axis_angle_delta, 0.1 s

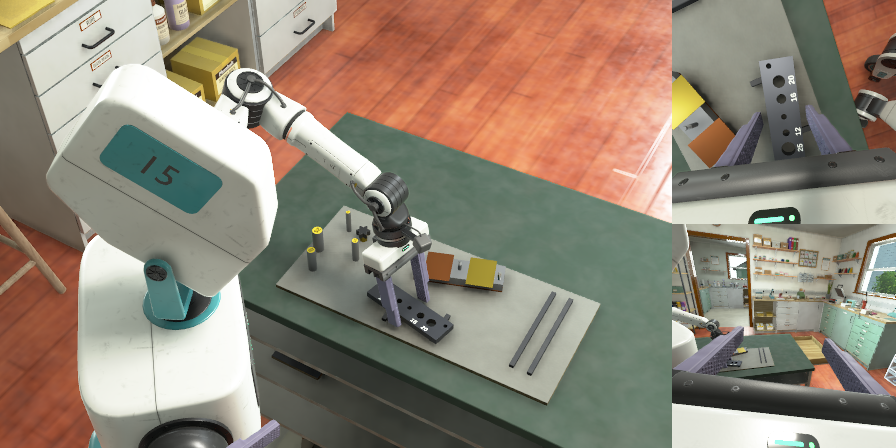R 191 -297 466, 84 54 -7, 53 -84 -8, 128. L 446 276 31, 12 -17 -98, -82 -57 0, 70. Base. Camera 161 -837 1363, 10 71 -70, 98 -19 -5

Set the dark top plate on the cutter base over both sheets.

left position: 0.0 0.0 0.0; gripper: 4.1
base: 0.0 0.0 0.0
